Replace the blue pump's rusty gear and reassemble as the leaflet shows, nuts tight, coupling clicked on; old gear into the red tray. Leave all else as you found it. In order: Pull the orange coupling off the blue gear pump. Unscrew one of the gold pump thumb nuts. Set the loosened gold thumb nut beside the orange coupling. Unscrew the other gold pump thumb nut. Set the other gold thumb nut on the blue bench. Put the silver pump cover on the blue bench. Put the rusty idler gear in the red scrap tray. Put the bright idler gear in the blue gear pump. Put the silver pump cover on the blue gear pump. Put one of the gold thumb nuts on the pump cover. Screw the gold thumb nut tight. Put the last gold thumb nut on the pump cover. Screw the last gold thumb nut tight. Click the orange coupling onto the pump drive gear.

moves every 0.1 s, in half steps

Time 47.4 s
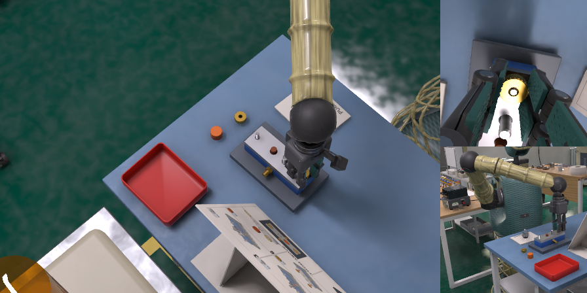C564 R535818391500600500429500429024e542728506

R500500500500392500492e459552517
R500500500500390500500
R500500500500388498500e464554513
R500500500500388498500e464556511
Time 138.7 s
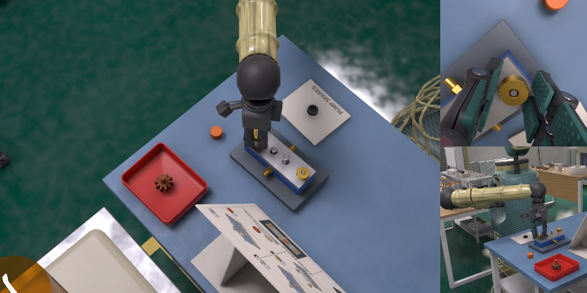C564 R511819415500600500509500600034e520773534

R500500500500396500500e492528498
R500500500500396500500
R500500500500396500500e494522498
R502498500500396500483
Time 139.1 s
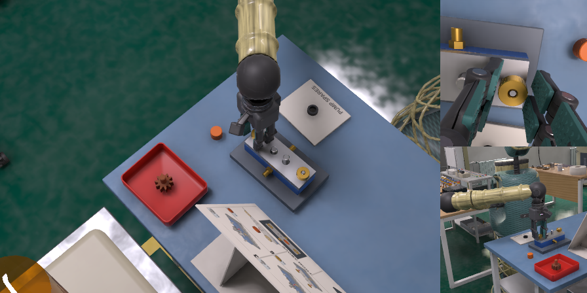C564 R511818415500600500435500576034e519778534

R500500500500426500500e496516498
R500500498500468500500
R500500500500492500500
hold
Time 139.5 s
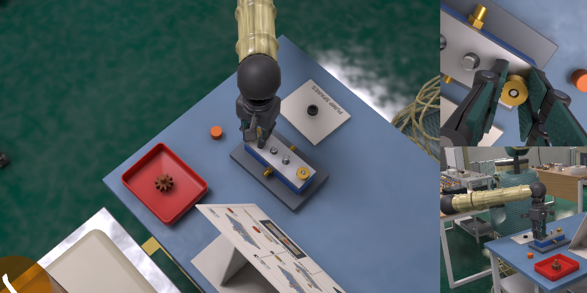C564 R511818415500600500413500550023e518780534

hold
hold
hold
R500500500500544500500
R500500500500588500500e504484502
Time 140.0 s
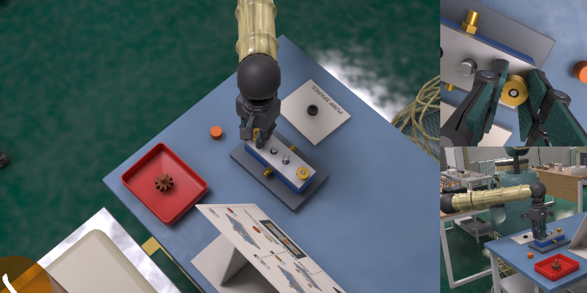C564 R511818415500600500427500568023e519778534

R500500500500604500500
R500500500500606500500e506480502
R500500500500606500500
R500500500500604500500e506480500
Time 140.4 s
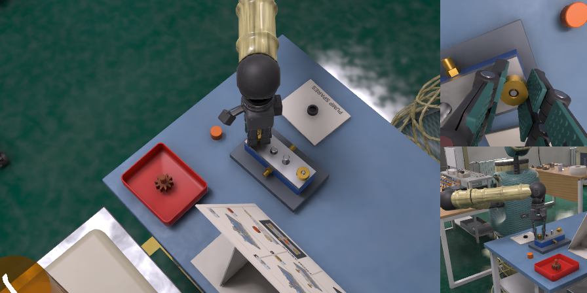C564 R511818415500600500497500600023e520774534

R500500500502604500500
R500500500502604500500e506478500
R500500500502604500500
R500500500500604500500e508476500
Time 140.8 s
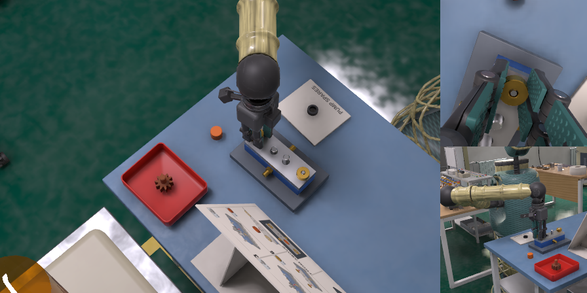C564 R511818415500600500569500572023e521769535

R500500500502604500500e508478500
R500500500502604500500
R500500500502604500500e510472500
R500500500502604500500
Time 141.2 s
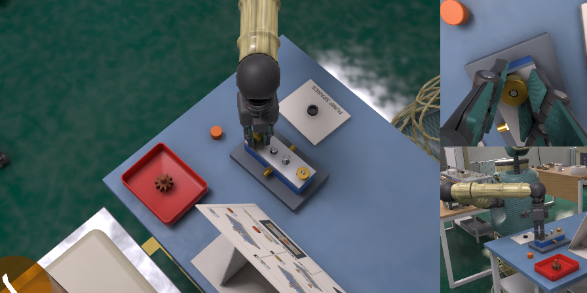C564 R511819415500600500599500512023e523763535

R500500500502604500500e510472498
R500500500502604500500
R500500500502604500500e512470498
R500500500502604500500e512472496
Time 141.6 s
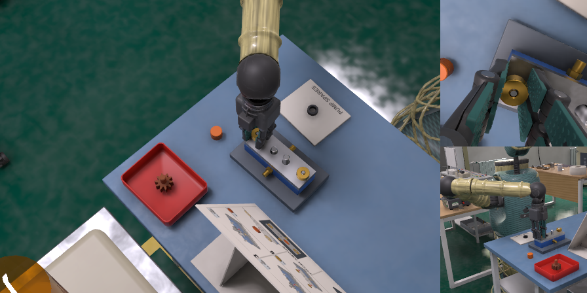C564 R511819415500600500572500430023e526757534

R500500500500604500500e512470496
R500500500500606500500
R500500500502606500500e516466495
R500500500502604500500
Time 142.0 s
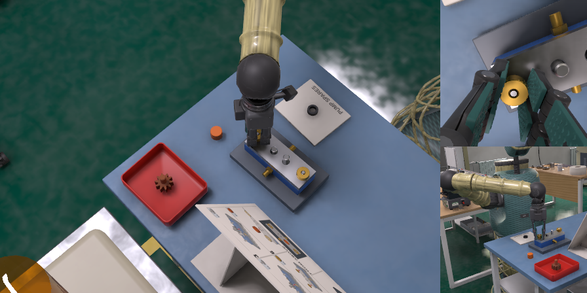C564 R511819415500600500500500400022e529750533

R500500500502604500500e518464491
R500500500502604500500
R500500500502600500511e520464491
R500500500502570500500
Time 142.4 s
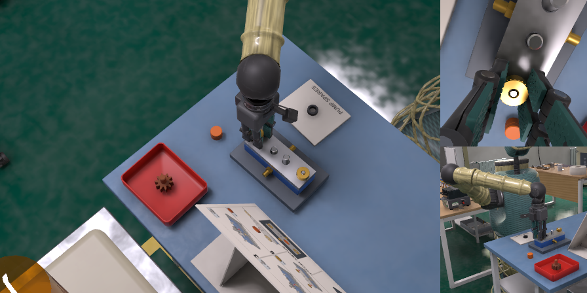C564 R511819415500600500432500427027e533742531

hold
R500498500500472500500e494510504
R500498500500424500500e482530511
R500500500500400500500
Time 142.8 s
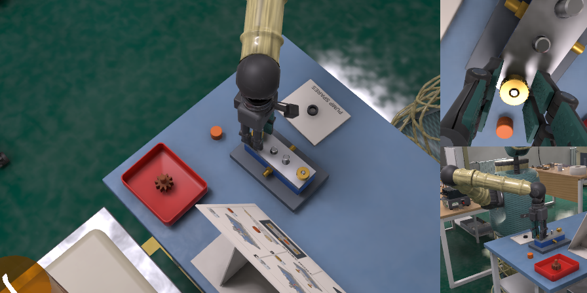C564 R510819415500600500458500409034e532743532

R500502498500394500500e480538509
R502500498500394500500e480542509
R500500500500396500500
R500500500500396500500e484536507
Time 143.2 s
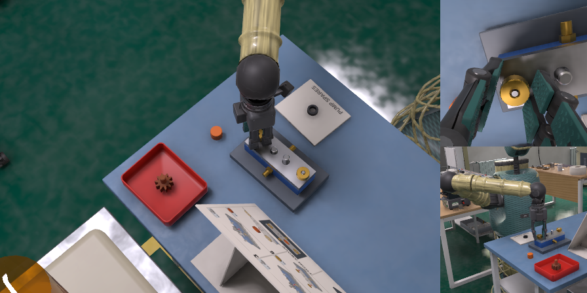C564 R510819415500600500536500407034e528751533

R502500498500396500500
R500502500500396500500e486534506
R500500500500396500500
R502500500500398500500e488532504
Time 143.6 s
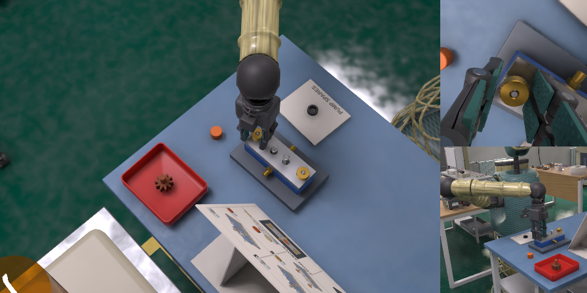C564 R510819415500600500587500451034e525758534

R502500498500396500500
R500500500500396500500e488532502
R500500500500396500500
R500502500500396500500e490528502
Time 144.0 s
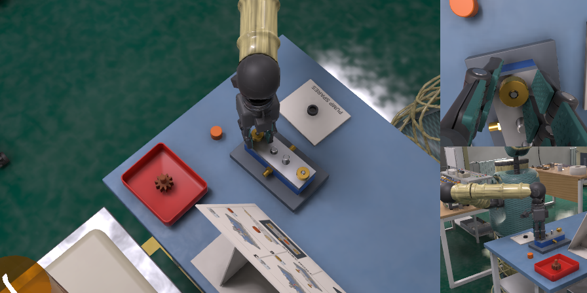C564 R510819415500600500593500537034e523765535

R502500498500396500500e490528500
R500500498500396500500e490528498
R500500500500396500500e490530498
R502500500500396500500
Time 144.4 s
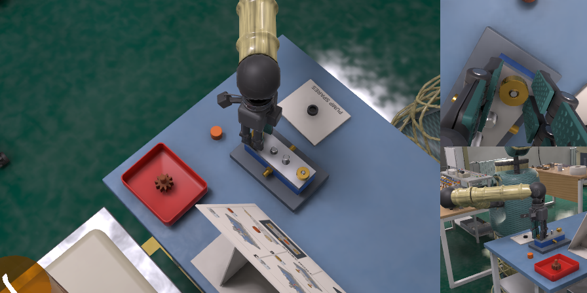C564 R511819415500600500548500588034e521771535

R500500500500396500500e494520498
R500498500500396500500e492526496
R500502500500396500500
R500502500500396500500e494522498
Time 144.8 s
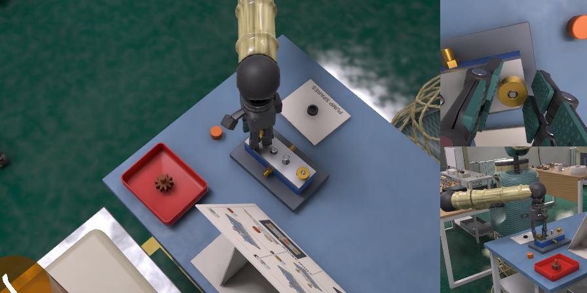C564 R510819415500600500462500592034e519775534

R502498498500396500500
R502500498500396500483e494522496
R500500500500422500500
R500500500500464500500
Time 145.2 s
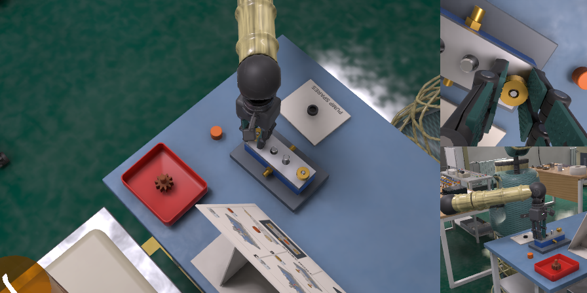C564 R511819415500600500414500551023e518780534

hold
hold
R500500500500544500500e502494502
R500500500500588500500e504486504
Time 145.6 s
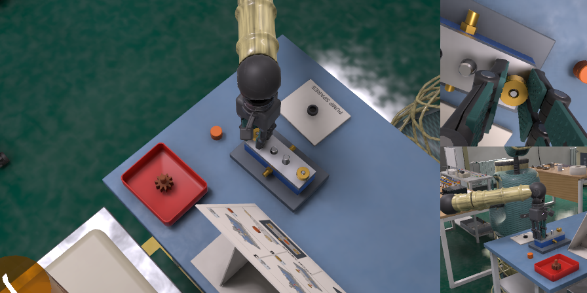C564 R511819415500600500427500568023e518779534

R500500500500602500500e504484502
R500500500500604500500
R500500500500604500500e506478502
R500500500500604500500
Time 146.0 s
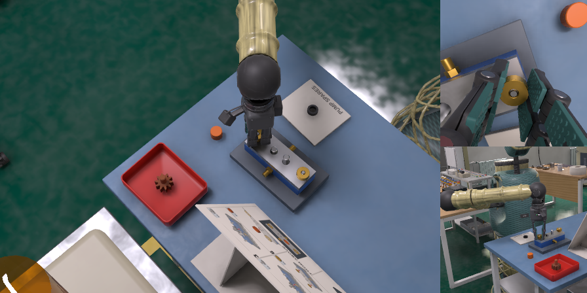C564 R511819415500600500497500600023e520775534

R500500500500604500500e506480500
R500500500500604500500
R500500500500604500500e508476502
R500500500502604500500e506480500
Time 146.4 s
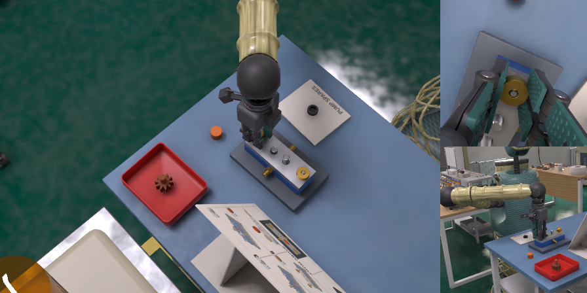C564 R511819415500600500569500573023e521770535

R500500500502604500500
R500500500502606500500e510470498
R500500500502606500500e508476498
R500500500502604500500
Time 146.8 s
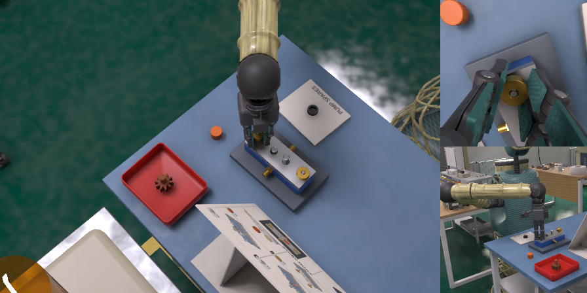C564 R511819415500600500600500501023e523764535

R500500500500604500500e510472498
R500500500500604500500
R500500500500604500500e512470496
R500500500500604500500
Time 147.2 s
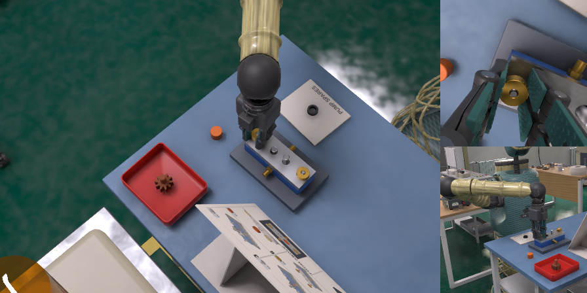C564 R511819415500600499571500430023e526757534

R500500500500604498500e512472496
R500500500500604498500
R500500500500604500500e514468494
R500500500502604500500
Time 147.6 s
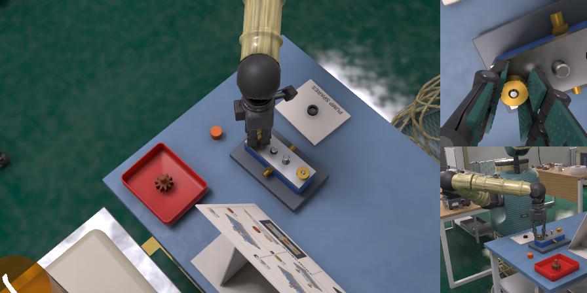C564 R511819415500600499501499400023e529750533

R500500500502604500500e518464491
R500500500502604500500e518466491
R500500500502602500511e518464491
R500500500502570500500
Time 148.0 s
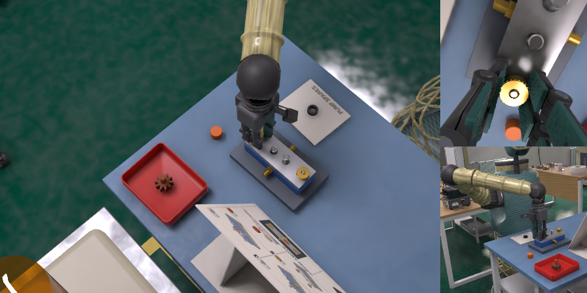C564 R511819415500600500432500427032e533743532

hold
R500500500500472500500
R500498500500424500500e484532509
R500500500500400500500
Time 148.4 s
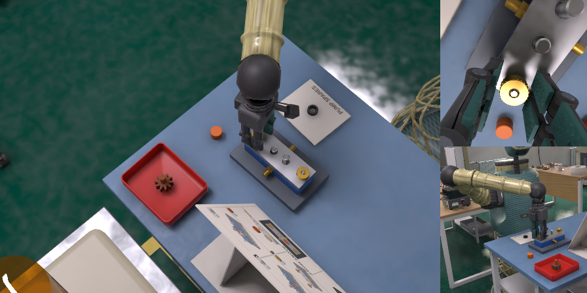C564 R511819415500600500458500409034e532744532

R500502500500396500500e480540509
R502500498500396500500
R502500500500396500500e484536507
R500500500500396500500e484538507
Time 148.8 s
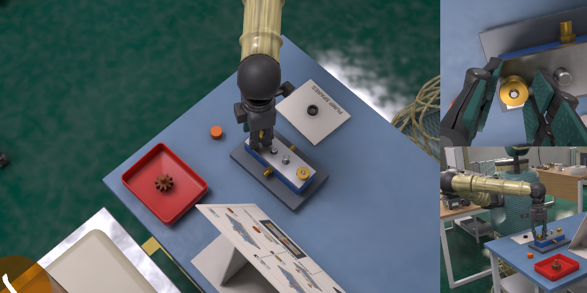C564 R511819415500600500535500406034e528752534

R500500500500396498500e484536505
R500500498500396500500e486532504
R502500498500396500500e486534504
R500500500500396500500
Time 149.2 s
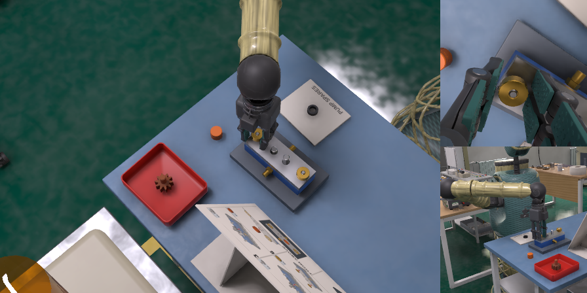C564 R511819415500600500587500451034e525760534

R500500500500396500500e490528502
R502500500500396500500
R500500498500396500500e488532500
R500500498500396500500
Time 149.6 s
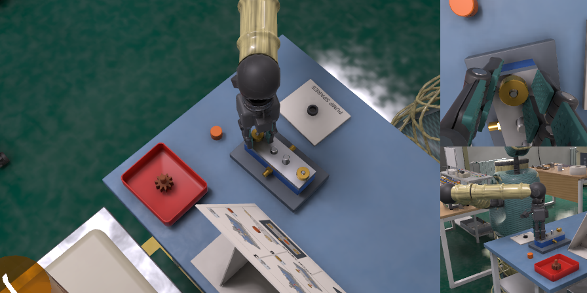C564 R511819415500600500593500537034e522766535

R500502500500396500500e490528498
R502500500500396500500
R502500500500396500500e492526500
R500500498500396500500
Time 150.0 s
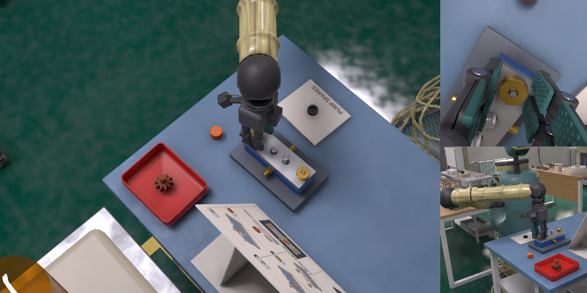C564 R511819415500600500539500592034e521771534

R500502500500396500500e492526498
R500498500500396500500
R500500500500396500500e494522498
R500500500500396500500e494524500
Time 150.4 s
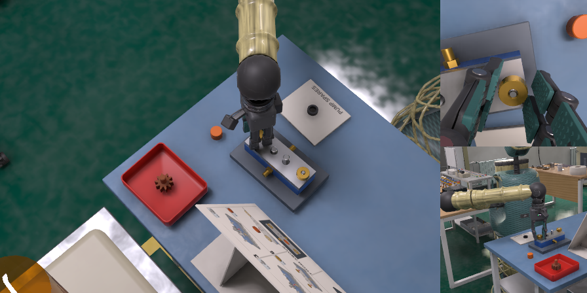C564 R511819415500600500462500593034e519776534

R502502500500396498500e494524500
R502500500500396498478e494522498
R500498498500422500500
R500500498500462500500
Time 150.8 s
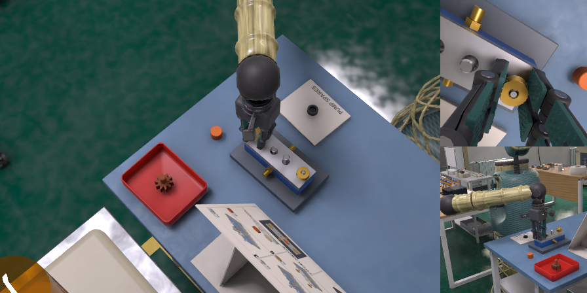C564 R511819415500600500414500551023e518780534

hold
hold
R500500500500508500500
R500500500500544500500e502494502
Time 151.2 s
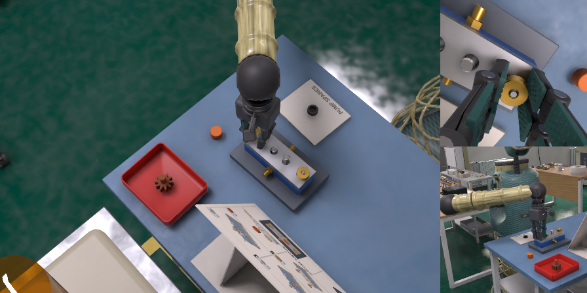C564 R511819415500600500414500552022e518780534

R500500500500584500500e504488504
R500500500500602500500e504484502
R500500500500604500500e504484502
R500500500502604500500
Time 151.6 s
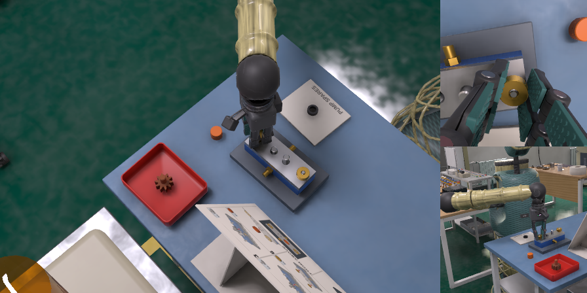C564 R511819415500600500477500597022e519777534

R500500500502604500500e506478500
R500500500502606500500
R500500500502606500500e506478498
R500500500502604500500
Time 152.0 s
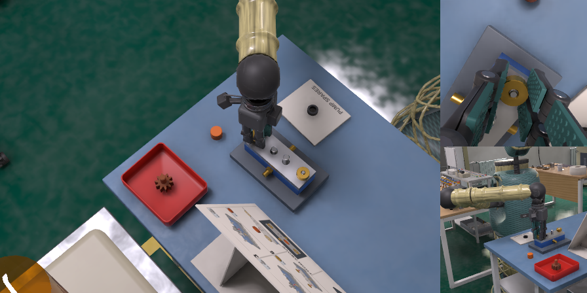C564 R511819415500600499554500584022e521772535

R500500500502604500500e508474498
R500500500502604500500e508476498
R500500500502604500500e508476498
R500500500502604498500
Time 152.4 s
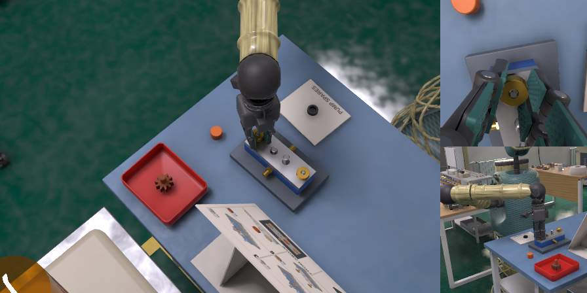C564 R511819415500600499598500521022e522766535

R500500500502604498500e510470496
R500500500502604498500e508476496
R500500500502606498500
R500500500502606498500e512470496
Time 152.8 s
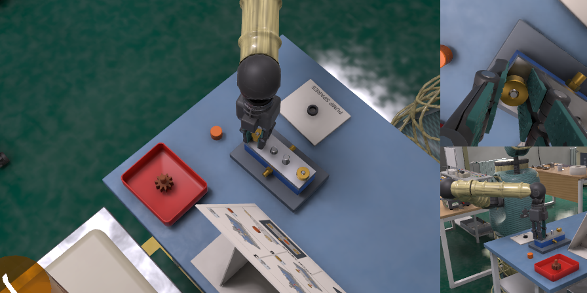C564 R511819415500600499583500444022e525759535

R500500500502604498500e510474496
R500500500502604498500
R500500500500604500500e514468494
R500500500500602500500
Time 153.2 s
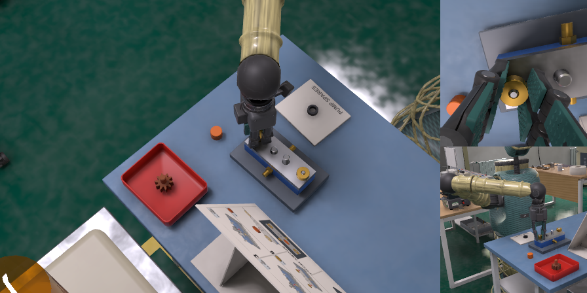C564 R511819415500600500519500402022e528753534

R500500500500586500500e512474494
R500500500500570500500
R500500500500562500500e510480494
R500500500500560500500
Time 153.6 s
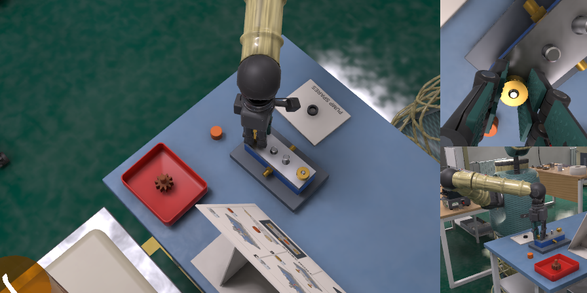C564 R511819415500600500466500406022e530747533

R500500500500558500500e510480494
R500500500500558500500
R500500500500560500500e510480494
R500500500500562500500
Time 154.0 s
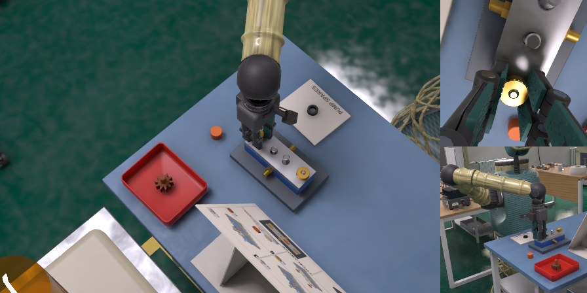C564 R511819415500600500429499429023e533743532

R500500500500562500500e512476492
R500500500502560500500
R500500500500490500500e498504500
hold
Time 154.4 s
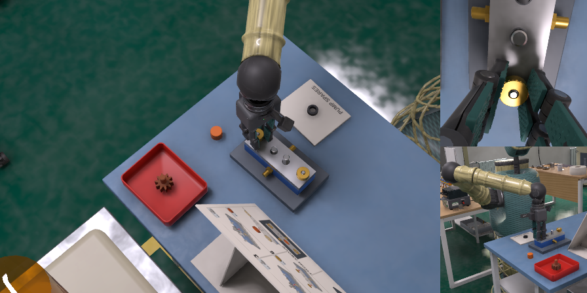C564 R511819415500600500420499440023e534740531

hold
hold
hold
R500500500500498500515
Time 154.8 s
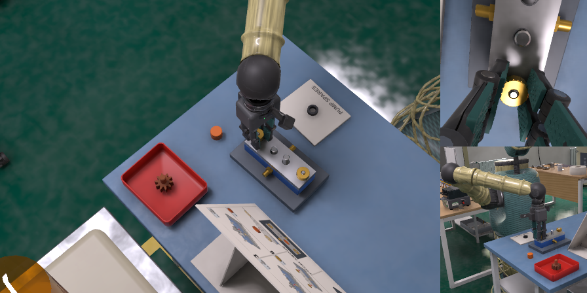C564 R511819415500600499421500439022e534741531

hold
hold
hold
R502496498
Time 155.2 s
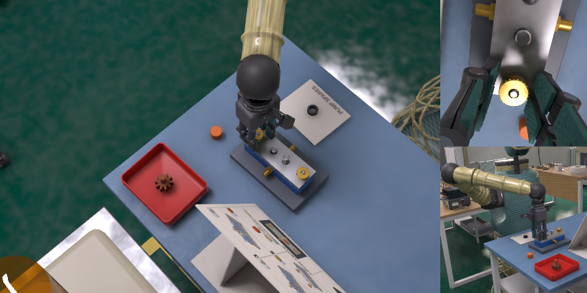C564 R511819415500600499421500439037e534741531

R502482498
R500466500500494502527
R498462500502462508500e504496506
R496468500502428512500e498508512
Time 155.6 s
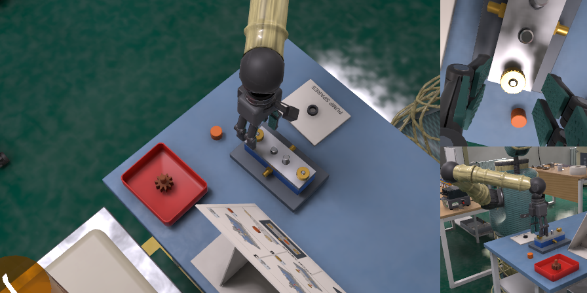C564 R511813415496600500435497424064e535739532

R492476504504412514500e496510514
R490476506507406516500e496510516
R490476506509406516500e496510514
R486482508511406516500e496512514
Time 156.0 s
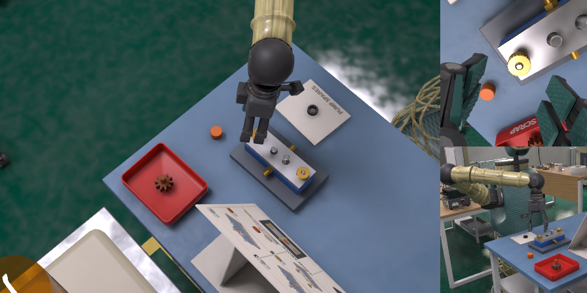C564 R508808416485599498500498400064e534742535

R482486509515406518500e497510518
R480488511517408521500e497512518
R478490511519408521500e497512522
R474494513521408521500e497512526
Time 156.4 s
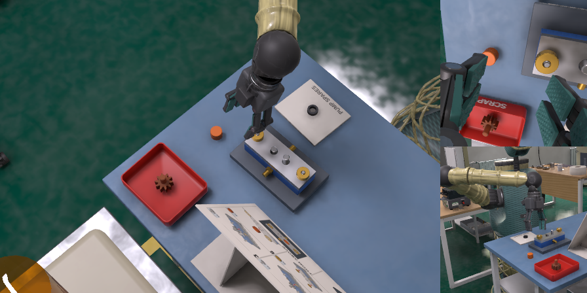C564 R503805418472596496564516425064e533744540

R472496513521408523500e499512530
R472498515523410523500e501514534
R474500515525410525500e501516532
R474504513529410525500e501516534
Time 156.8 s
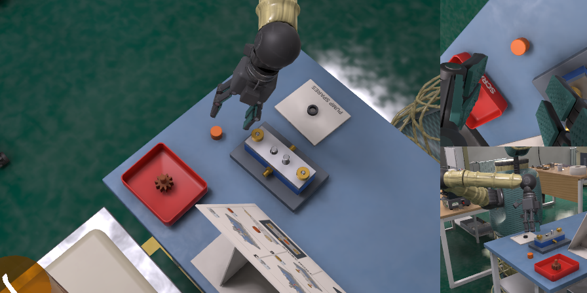C564 R497805422460591490591539487064e533747546

R476508511531412527500e501514530
R480510511533414527500e501514530
R484512509535416527500e501512528
R484516507537416529500e503512528
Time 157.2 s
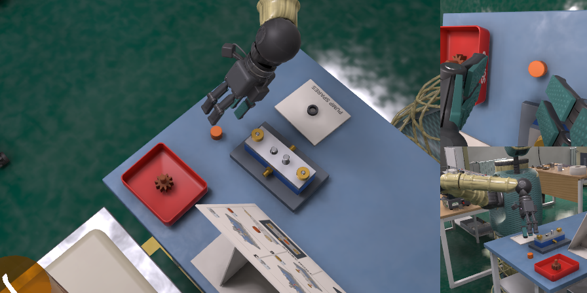C564 R493807424451586484573550546064e533750552

R486520508539416531500e503512526
R490522506539418531500e505510526
R492522504541420533500e505508524
R494526504541420535500e505508524
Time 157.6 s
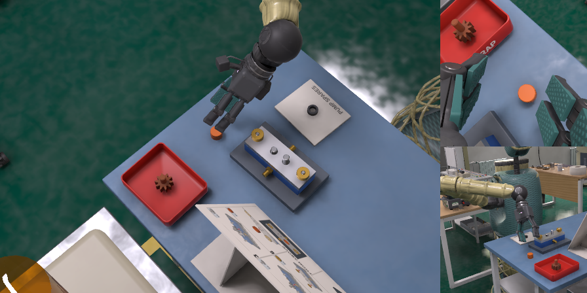C564 R490813425443578475509537593064e534753558

R496528502541422535500e505506522
R498528502541426535500e505506520
R498524500535438531500e505506516
R500518500527452525500e504504512
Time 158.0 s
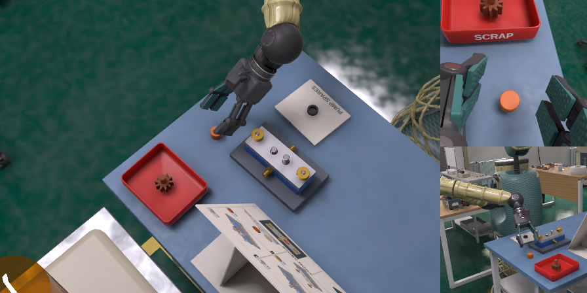C564 R489819425439572466456505590064e535754562

R500510500516474514500
hold
hold
hold
R490520494500500500475
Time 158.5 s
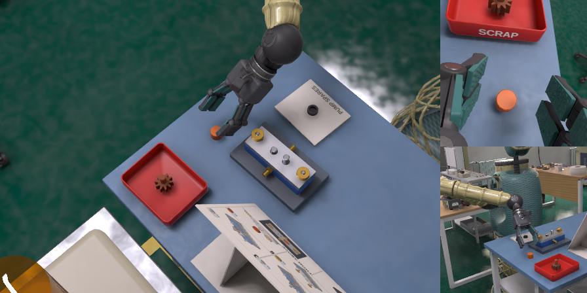C564 R489819425439571465449499586064e535754563

R480542489
R484554492e482526487
R494548496e484528494
R498528498
